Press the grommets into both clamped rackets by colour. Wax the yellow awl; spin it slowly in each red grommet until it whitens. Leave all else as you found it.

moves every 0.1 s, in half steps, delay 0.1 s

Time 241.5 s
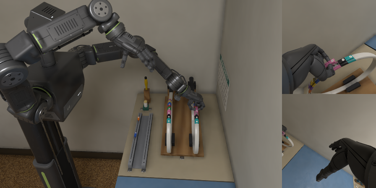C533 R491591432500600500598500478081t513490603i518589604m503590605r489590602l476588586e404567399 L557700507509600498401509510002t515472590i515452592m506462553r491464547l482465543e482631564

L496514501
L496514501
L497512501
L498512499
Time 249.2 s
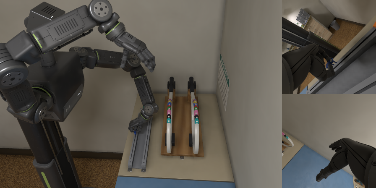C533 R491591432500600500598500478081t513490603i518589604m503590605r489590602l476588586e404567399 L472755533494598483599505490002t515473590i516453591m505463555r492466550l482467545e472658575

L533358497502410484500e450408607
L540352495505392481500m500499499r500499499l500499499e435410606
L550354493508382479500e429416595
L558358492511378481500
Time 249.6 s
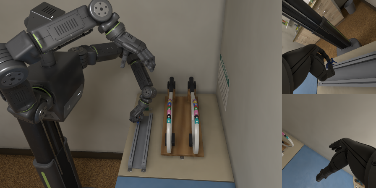C533 R491591432500600500598500478081t513490603i518589604m503590605r489590602l476588586e404567399 L478733533510599486593495536002t515472590i516453591m505463554r492466548l482465543e466645591

L566366488513376483500
L575374487514376486500m500500499r500499499
L584382486510376491500
L593388485507376494500
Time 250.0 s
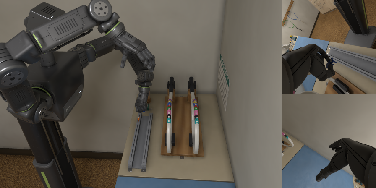C533 R490591432500600500598500478081t513490603i518589604m503590605r489590602l476588586e405567399 L489713532523597506551483584002t515472590i516453591m505462553r492465548l482465543e456634602

L601398486501378496500e507462494
L607406486498378499500e521464484
L617418488492380497500e530466475
L624428486487380495500e541470464
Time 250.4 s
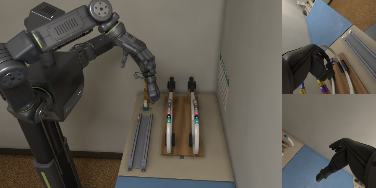C533 R491591432500600500598500478081t513490603i518589604m503590605r489590602l476588586e405567399 L505697531515597521489481597002t515472590i516453591m506463552r492465547l482465543e456628602

L635442488482382491500
L642454486480384486500
L648472486482386480500
L653488484485388477500
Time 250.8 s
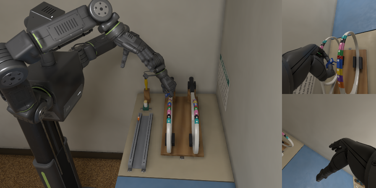C533 R491591432500600500598500478081t513490603i518589604m503590605r489590602l476588586e405567399 L522689529506598520438488578002t515472590i516453591m506463552r492465547l482465543e462624596

L656510482487396476500e584512394
L650526480491406478500e581522383
L623542483495432483500e568530391
L590550486498460489500
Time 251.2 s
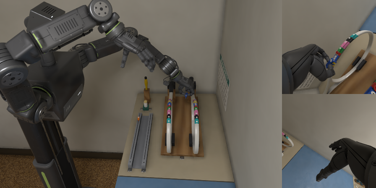C533 R491591432500600500598500478081t513490603i518589604m503590605r489590602l476588586e404567399 L550690526506599516404502527002t515472590i516453591m506463552r492465547l482465543e474625582

L552542491
L524528498
hold
hold
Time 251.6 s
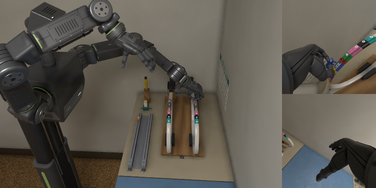C533 R491591432500600500598500478081t513490603i518589604m503590605r489590602l476588586e404567399 L559696525508598516401505515002t515472590i516453591m506463552r492465547l482465543e480629572

hold
hold
hold
L498500499
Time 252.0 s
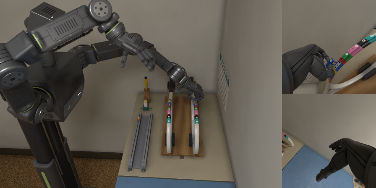C533 R491591432500600500598500478081t513490603i518589604m503590605r489590602l476588586e404567399 L559696525508598516401506515002t515472590i516453591m506463552r492465547l482465543e480630571

L498500499500498500500r499499499
L496502499498494495500
L497506497496490492500
L497510497495492492500
L498512499
